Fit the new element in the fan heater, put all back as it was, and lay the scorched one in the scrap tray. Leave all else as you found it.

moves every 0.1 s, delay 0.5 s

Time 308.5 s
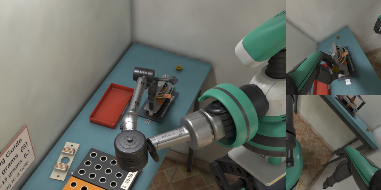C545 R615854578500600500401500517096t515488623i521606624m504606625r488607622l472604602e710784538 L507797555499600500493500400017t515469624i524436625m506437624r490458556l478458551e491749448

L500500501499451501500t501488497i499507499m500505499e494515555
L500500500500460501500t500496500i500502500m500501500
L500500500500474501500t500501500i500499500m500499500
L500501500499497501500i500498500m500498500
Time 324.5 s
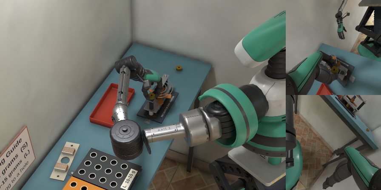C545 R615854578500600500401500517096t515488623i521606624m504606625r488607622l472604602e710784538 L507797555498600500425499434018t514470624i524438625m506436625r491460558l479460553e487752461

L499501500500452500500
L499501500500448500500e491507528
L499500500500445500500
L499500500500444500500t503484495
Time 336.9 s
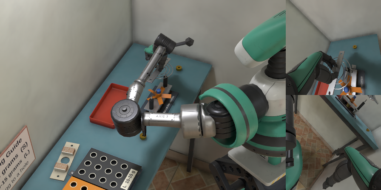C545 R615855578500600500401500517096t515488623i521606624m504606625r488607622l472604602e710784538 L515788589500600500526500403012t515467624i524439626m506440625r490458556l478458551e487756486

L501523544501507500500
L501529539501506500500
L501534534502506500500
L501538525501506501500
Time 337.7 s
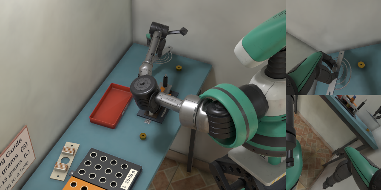C545 R615854578500600500401500517096t515488623i521606624m504606625r488607622l472604602e710784538 L516804628500600499506499400012t515467624i524439626m506440625r490457556l478458551e502760519

L500509500501501501500t500499500i500501500m500501500
L500505500t500501500i500499500m500499500
Lt500501500i500498500m500498500
Lt500501500i500497500m500498500
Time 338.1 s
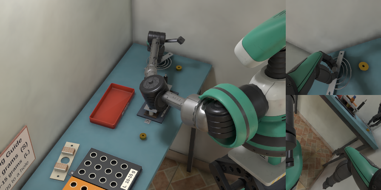C545 R615855578500600500401500517096t515488623i521606624m504606625r488607622l472604602e710784538 L516818635500600500498500400012t515467624i524439626m506440625r490457556l478458551e510766526

L500500499t500502500i500497500m500497500
Lt500505500i500495500m500494500r500501502l500501501
Lt500504500i500497500m500496500r500502506l500502505
Lt500502500r500501505l500501503
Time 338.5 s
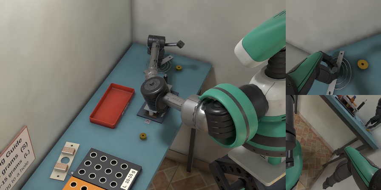C545 R615854578500600500401500517096t515488623i521606624m504606625r488607622l472604602e710784538 L516822635499600501497501400016t515470624i524437626m506438626r490457556l478458551e511768526

L500498500m501499500r500501503l501502505
L500495500r500502504l501501504
L500490500
L500484500
L500483500r500500502l500500501e497490500
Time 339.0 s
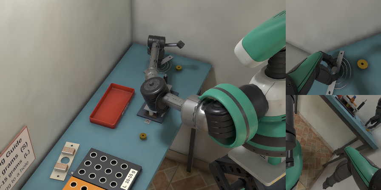C545 R615855578500600500401500517096t515488623i521606624m504606625r488607622l472604602e710784538 L516822635499600501497501400025t515473625i524433626m506433626r490458558l478459553e511768526

L500486500l500500501
L500491500
Lr500499501
hold
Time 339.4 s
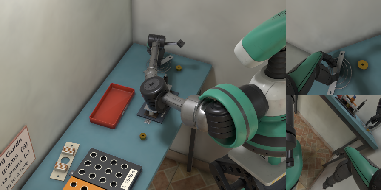C545 R615855578500600500401500517096t515488623i521606624m504606625r488607622l472604602e710784538 L516820635499600501497501400026t515474625i524433626m507432626r490460563l479461558e510767526

hold
Lt500501500i499499500m500501499
Lt500508502i499490502m499506496
Lt500521502i496476502m498521478
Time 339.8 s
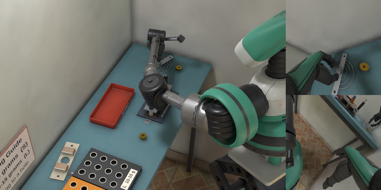C545 R615855578500600500401500517096t515488623i521606624m504606625r488607622l472604602e710784538 L516814635499600501497501400026t515474625i524433626m507432626r490460565l479461559e509764526

Lt500532500i494468499m499524461
Lt500531497i493472496m498516458
Lm500506473
Li496493497m501500490
Lm501500495
Lm501499496
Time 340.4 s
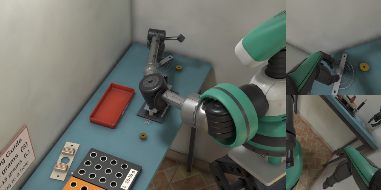C545 R615855578500600500401500517096t515488623i521606624m504606625r488607622l472604602e710784538 L516814635499600501497501400034t515481626i523422628m507441619r490460566l479461560e509764526

Li500499500
hold
L500498499t500492501i500510502
L500493495500498500500t500487501i500512502
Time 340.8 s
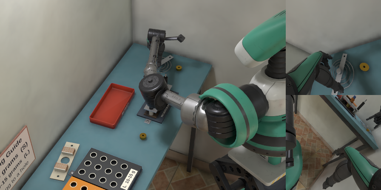C545 R615855578500600500401500517096t515488623i521606624m504606625r488607622l472604602e710784538 L516814635499600501497501400070t515511623i516395624m505457579r490460566l479461560e509764526

L499486491500496500500t501485500i500511501
L499478485500493500500t500488495i500510496
L499472480500491500500t500488489i500512489
L499471476500490499500t500488484i500513483
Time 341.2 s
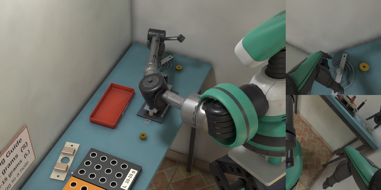C545 R615855578500600500401500517096t515488623i521606624m504606625r488607622l472604602e710784538 L516814635499600501497501400072t515512623i515394623m506456575r490460566l479461560e509764526

L499473473499490499500t501490487i501511486
L499477470499490500500t501489492i501510492
L499480468499490500500t501490497i501510498e483490476
L499483466499490500500t501494499i501505500
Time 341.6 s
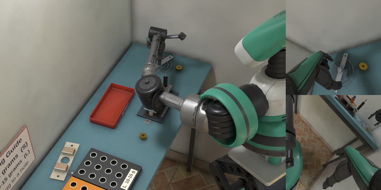C545 R615855578500600500401500517096t515488623i521606624m504606625r488607622l472604602e710784538 L516808631499600501503501400049t515496623i515408625m506456575r490460566l479461560e505762522

L499487464499490500500i500505500
L499490463499490500500i500503500
L499494462499490499500
L499497462499490499500t500497500i500502500
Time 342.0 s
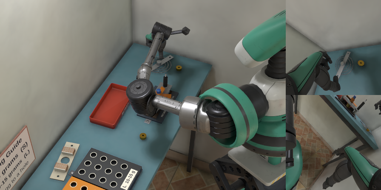C545 R615855578500600500401500517096t515488623i521606624m504606625r488607622l472604602e710784538 L515797619499600501518501402027t516483608i516424608m506456575r490460566l479461560e497759513

L498500462499490500500t499500500
L498503462499490500500t500496499i501505499m500500498r500500499l500500499
L499506463499490500500t500498500i500501500m500500499r499500500l501500500
L499510464499490500500t501497499i501503499
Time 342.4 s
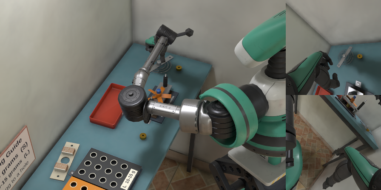C545 R615854578500600500401500517096t515488623i521606624m504606625r488607622l472604602e710784538 L515791604499600501533501406017t517476607i517432608m506456575r490460566l479461560e491757502

L499515466499490499500t500499500i499498500m500500501r500500501l500500501e497499475
L499521473499490499500
L499525482499491500500
L500521492499494500500i500499500
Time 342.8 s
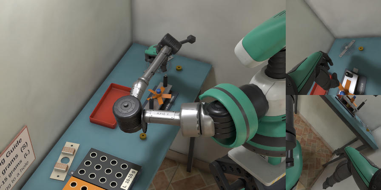C545 R615855578500600500401500517096t515488623i521606624m504606625r488607622l472604602e710784538 L514790587499600501547501412014t517475606i517434608m506456574r490460566l479461559e488757490

L500514498
L500506500
hold
hold
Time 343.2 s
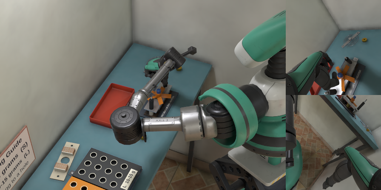C545 R615855578500600500401500517096t515488623i521606624m504606625r488607622l472604602e710784538 L514797573500600501560501420011t517472606i517434607m506456574r490460566l478461560e486757479

L500500500
hold
hold
L500500500
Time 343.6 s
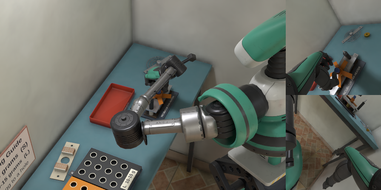C545 R615855578500600500401500517096t515488623i521606624m504606625r488607622l472604602e710784538 L514803571500600500564500424012t517472606i517434607m506456574r490460566l478461560e487760478

L500503500
L499507500
L499510500
L500511500
L500510500
L500508500501500501500
L500504500
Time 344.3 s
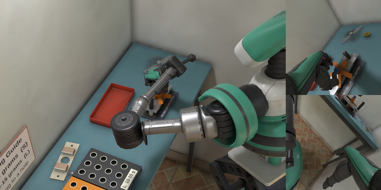C545 R615854578500600500401500517096t515488623i521606624m504606625r488607622l472604602e710784538 L514804571500600500564500423012t517472606i517434607m506456574r490460566l478461560e487760478

hold
hold
Lt500495500i500505500
hold
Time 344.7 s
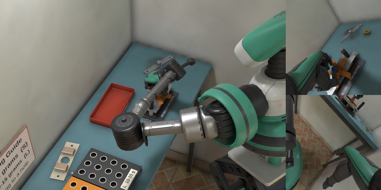C545 R615855578500600500401500517096t515488623i521606624m504606625r488607622l472604602e710784538 L514808571500600500564500423012t517472606i517434607m506456574r490460566l478461560e487762478

hold
L500500500t500502500i500505500
hold
Lt501499499i501502499r500500499
Lt502490496i502508495m500500498r500500497l501500498
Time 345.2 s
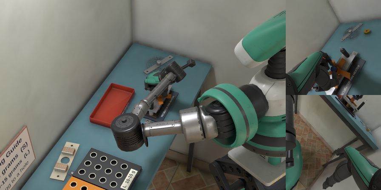C545 R615854578500600500401500517096t515488623i521606624m504606625r488607622l472604602e710784538 L514810571499600501564501423011t517472606i517434607m506456574r490460566l478461560e487762477

Lt502483492i503514491m500500497l501500497
Lt502482491i503516490m500500497r500500497
Lt502482491i503518490m500500497r500500497l501500497
Lt502481490m500500497r500500497
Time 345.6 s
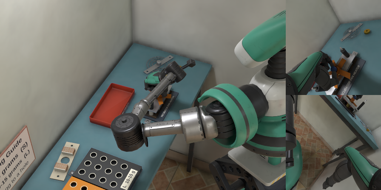C545 R615855578500600500401500517096t515488623i521606624m504606625r488607622l472604602e710784538 L514810571499600501564501424007t517471606i518440608m506456574r490460566l478461560e487762477

Li503519489m500500497r500500497l501500498
Lm500500497r500500497l500500498
hold
Lm500500497r500499497l500500498
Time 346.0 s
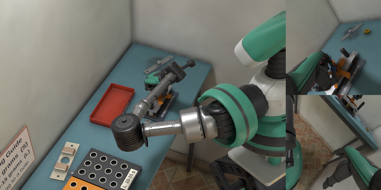C545 R615854578500600500401500517096t515488623i521606624m504606625r488607622l472604602e710784538 L514810571499600501564501423004t518468606i519440607m506456571r490460563l479461557e487762477

hold
Lm500500497l500499498
L501500500
L501498500m500499498r499499499
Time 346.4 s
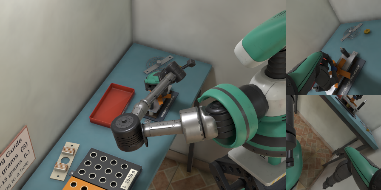C545 R615854578500600500401500517096t515488623i521606624m504606625r488607622l472604602e710784538 L514810571499600501564501424004t518467606i519440608m506456567r490460560l479461554e487762477

L501497500
L501495500r499499499l500499499
L501493500
L500492500500500500500
L500490500i503519486r500498499
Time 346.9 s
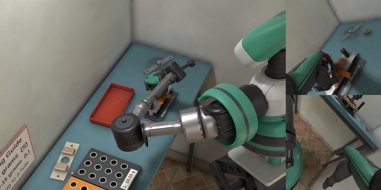C545 R615855578500600500401500517096t515488623i521606624m504606625r488607622l472604602e710784538 L514810571499600501564501424004t518467606i519440608m506456564r491459557l479460552e487762477

L501489500
L501491500
L500496500t503479487i504520487
L499498500
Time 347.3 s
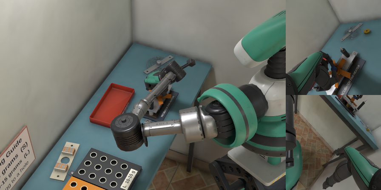C545 R615855578500600500401500517096t515488623i521606624m504606625r488607622l472604602e710784538 L514809571499600500564501424004t518467607i519440609m506455563r490458556l478459551e487762477

L499498500
L500498500
L501497500t502478485i504519488
hold
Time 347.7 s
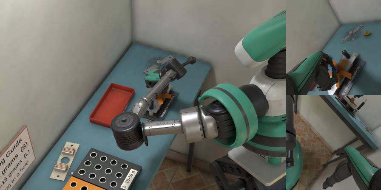C545 R615854578500600500401500517096t515488623i521606624m504606625r488607622l472604602e710784538 L514806571499600501564501423004t517468608i519441608m506455563r490457556l478459551e487761478

L500499500
Lt502479486i503518489l500499500
Lt502480487i503517490
hold
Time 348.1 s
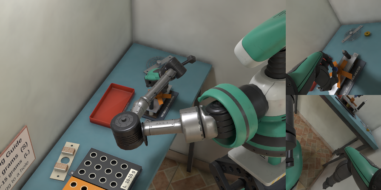C545 R615855578500600500401500517096t515488623i521606624m504606625r488607622l472604602e710784538 L514805571499600501564501424004t518468608i518442608m506455563r490457556l478459551e487761478

Lt502482488i502515491
Lt502483489i502514492
L500499499i502515492
L500497499t502482489
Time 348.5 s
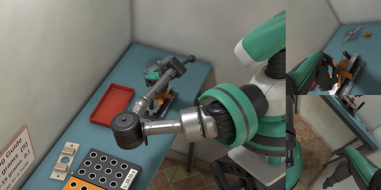C545 R615855578500600500401500517096t515488623i521606624m504606625r488607622l472604602e710784538 L514805571499600501564501424004t518468608i519441608m506455563r490457556l478458551e487761478

L499491499
L497481498
L487477491
L474481482t502481488i502516491e498483470
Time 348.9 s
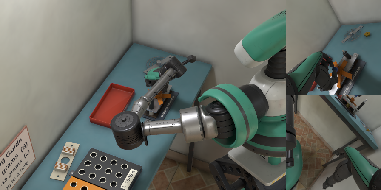C545 R615855578500600500401500517096t515488623i521606624m504606625r488607622l472604602e710784538 L514805571499600501564501424004t518468608i518441608m506455563r490456555l478458551e487761478

L463490475i502516490e501482457
L458499471t502481487
L457507470t503480486i504517489
L457512471t503478485i504519488
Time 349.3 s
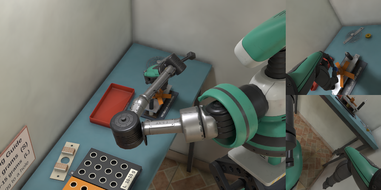C545 R615855578500600500401500517096t515488623i521606624m504606625r488607622l472604602e710784538 L513799570499600501564501424004t518468608i520441609m506455563r490456555l478458551e487759477

L457514472
L458515472
L458516471
L458518472
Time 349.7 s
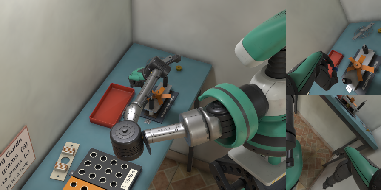C545 R615855578500600500401500517096t515488623i521606624m504606625r488607622l472604602e710784538 L496796559499600501564501423004t518468608i518441609m506455563r490456555l478458551e487753461

L459520472
L460522473
L461524474
L463526475
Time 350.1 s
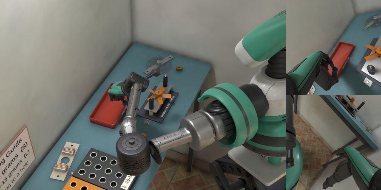C545 R615855578500600500401500517096t515488623i521606624m504606625r488607622l472604602e710784538 L478803547499600500564501423004t518468608i518441609m506455563r490456555l478458551e492747444

L470526480
L480524487
L489519493t501488493i502510495
L496513497t500501500i500501500
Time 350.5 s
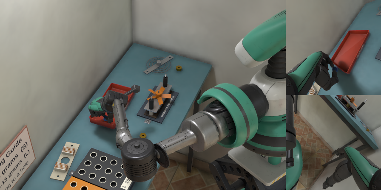C545 R615854578500600500401500517096t515488623i521606624m504606625r488607622l472604602e710784538 L460812535499600500564501423004t518468608i518441609m506455563r490456555l478458551e497744436

L500508499i500499500
L500503500t500502500i499498500
Lt500503500i499498500
Lt500504500i499497500
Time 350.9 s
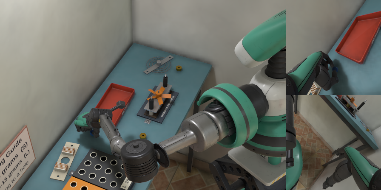C545 R615854578500600500401500517096t515488623i521606624m504606625r488607622l472604602e710784538 L449823527499600500564501423004t518468608i518441609m506455563r490456555l478458551e497744436

Lt499507499i499491499m500501504r500502504l501502502
Lt499504499i499493499m500502507r500501504l500501502
Lt500501499i500496499m500502508r500502507l500501504
L500497500m500500506r500501504l500501503
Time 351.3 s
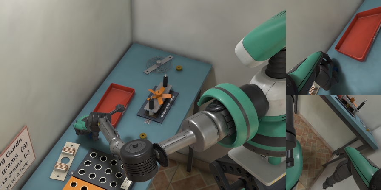C545 R615855578500600500401500517096t515488623i521606624m504606625r488607622l472604602e710784538 L448825527499600500564501423006t518469608i518440609m506455563r490456555l478458551e496745437

L500493500t500498500m500499504r500500504l501502504
L500486500m500499503r500500502l501502503
L500478500r500500502l501501504
L501478500r500500502l500500502
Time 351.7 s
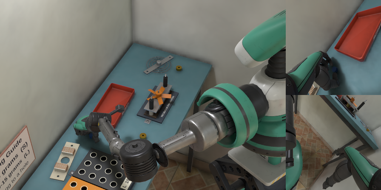C545 R615854578500600500401500517096t515488623i521606624m504606625r488607622l472604602e710784538 L448826527499600500564501423015t517475607i517432608m506457568r490458559l478459553e496745437

L501483500r500500502l500500502
L500491500r500501501
L499496501r500501501
L500499500
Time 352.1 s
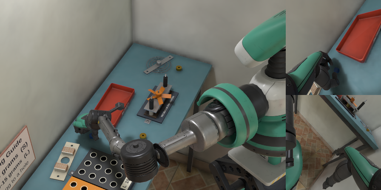C545 R615854578500600500401500517096t515488623i521606624m504606625r488607622l472604602e710784538 L448822527499600500564501423014t517473607i517433608m506456573r490459564l478461557e497744436

hold
hold
Lt500501501i500499502m500500501
Lt501506509i499492511m499499512
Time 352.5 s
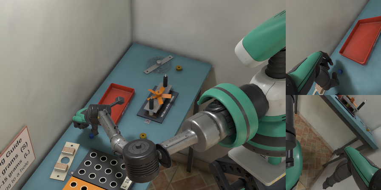C545 R615855578500600500401500517096t515488623i521606624m504606625r488607622l472604602e710784538 L448815527499600500564501423013t517473607i518433608m506456574r490459566l478461559e498742434

Lt501520516i501477517m498490532
Lt501532516i504469514m499461547
Lt498531508i506472505m501441538
Lt497521501i506485500m502452519
Li503493499m502470503
Lt499504499m500489500
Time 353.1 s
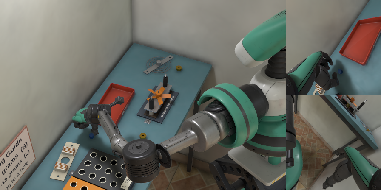C545 R615854578500600500401500517096t515488623i521606624m504606625r488607622l472604602e710784538 L448815527499600500564501423016t517474609i517430611m506457577r490460566l478461560e498742434

Lm500494500
Lt500495501i500502501m500502500
L503496503500499500500t500489501i500507501m500509500
L508491506500498500500t500488501i500512501m500512500
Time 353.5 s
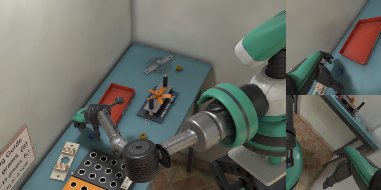C545 R615854578500600500401500517096t515488623i521606624m504606625r488607622l472604602e710784538 L448815527499600500564501423092t516508624i522396625m506405626r490460566l478461560e498742434

L518483512500496500500t500487500i500512500m500512500
L527475517500494500500t500488500i500511500m500512500
L533472522500493500500t499488500i500512500m500512500
L537474525500493499500t500486500i500513500m500512500
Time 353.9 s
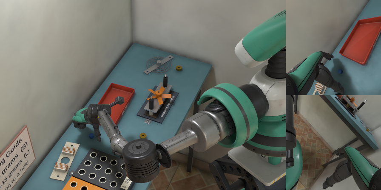C545 R615854578500600500401500517096t515488623i521606624m504606625r488607622l472604602e710784538 L448815527499600500564501423096t515511623i523394624m506394625r490460566l478461560e498742434

L539476526500493499500t500487500i500512500m500512500
L540479527499493500500t500489500i500512500m500512500
L541481528499493500500t500491500i500511500m500511500
L541483528500493500500t500498500i500502500m500502500e485513536
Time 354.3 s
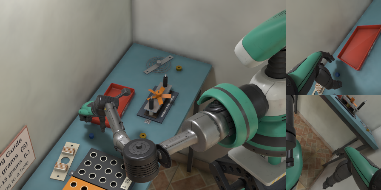C545 R615854578500600500401500517096t515488623i521606624m504606625r488607622l472604602e710784538 L455808532499600500569501427071t515495624i523409625m506409625r490460566l478461560e498742434

L541485528500493500500t500502500i500501500m500501500e485510542
L542487529500493500500t500501500i501500500m500501500
L544491529499493499500t500494499i500505499m500505499r500500499l501499499
L543493529500493499500t500499500i500501500m500501500r500501500l501500500
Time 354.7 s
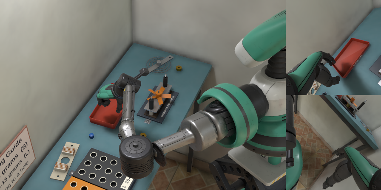C545 R615854578500600500401500517096t515488623i521606624m504606625r488607622l472604602e710784538 L472798543499600500576501435041t515480624i523424625m506424625r490460566l478461560e494746441

L543500529500493500500t500498500i500501500m500501500r500501500
L542508528499493500500t500493499i500503500m500504499r500500499l500500499e505513559
L532521522499493500500t500499500i501500500m500501500r500499500l500500501e507513544
L520534514500493500500t500493498i500503499m500503499r500499499l500500499e508515526
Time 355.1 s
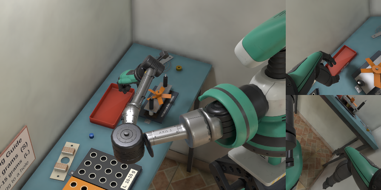C545 R615855578500600500401500517096t515488623i521606624m504606625r488607622l472604602e710785538 L490791555499600501583501444035t515479625i523428625m506429625r490460566l478461560e487751459

L509536506t500503501i500500501m500498501r500500501l500500501
L503530501t500501501m500501501
L500521499t500499501i500505501m500504501
L500513499t500496500i500506500m500505500
